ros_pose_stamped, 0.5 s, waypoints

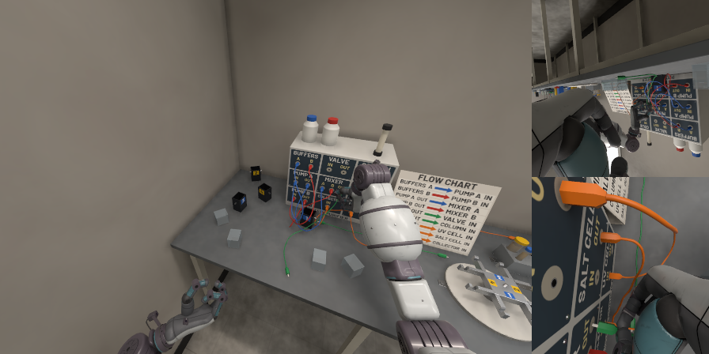R 779 -367 957, 73 40 -56, -37 -46 -81, 0, tips 23 49 134, 28 66 136, 9 56 78. L 463 134 935, 56 -42 71, -1 86 51, 7, tips 24 -39 133, 26 -77 135, 9 -54 93. Base. Camera 150 -6 1537, 81 -6 -58, -7 -100 0
right_pose: {position: {x: 0.7790, y: -0.3670, z: 0.9572}, orientation: {x: -0.806, y: 0.361, z: -0.283, w: 0.374}}
right_gripper: {position: 0.0000}
right_thumb: {thumb_x: 0.0230, thumb_y: 0.0492, thumb_z: 0.1339}
right_index: {index_x: 0.0276, index_y: 0.0657, index_z: 0.1364}
right_middle: {middle_x: 0.0087, middle_y: 0.0560, middle_z: 0.0780}
left_pose: {position: {x: 0.4634, y: 0.1343, z: 0.9355}, orientation: {x: 0.251, y: 0.282, z: 0.081, w: 0.922}}
left_gripper: {position: 0.0067}
left_thumb: {thumb_x: 0.0240, thumb_y: -0.0389, thumb_z: 0.1331}
left_index: {index_x: 0.0263, index_y: -0.0773, index_z: 0.1352}
left_middle: {middle_x: 0.0089, middle_y: -0.0545, middle_z: 0.0930}
base: {forward: 0.0000, left: 0.0000, turn_left: 0.000}

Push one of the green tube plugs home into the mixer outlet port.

right_pose: {position: {x: 0.7786, y: -0.3730, z: 0.9632}, orientation: {x: -0.806, y: 0.361, z: -0.283, w: 0.374}}
right_gripper: {position: 0.0001}
right_thumb: {thumb_x: 0.0260, thumb_y: 0.0643, thumb_z: 0.1249}
right_index: {index_x: 0.0305, index_y: 0.0507, index_z: 0.1264}
right_middle: {middle_x: 0.0087, middle_y: 0.0549, middle_z: 0.0809}
left_pose: {position: {x: 0.4634, y: 0.1336, z: 0.9357}, orientation: {x: 0.258, y: 0.278, z: 0.081, w: 0.922}}
left_gripper: {position: 0.0068}
left_thumb: {thumb_x: 0.0242, thumb_y: -0.0381, thumb_z: 0.1331}
left_index: {index_x: 0.0263, index_y: -0.0781, index_z: 0.1351}
left_middle: {middle_x: 0.0089, middle_y: -0.0545, middle_z: 0.0931}
base: {forward: -0.0001, left: 0.0001, turn_left: 0.000}
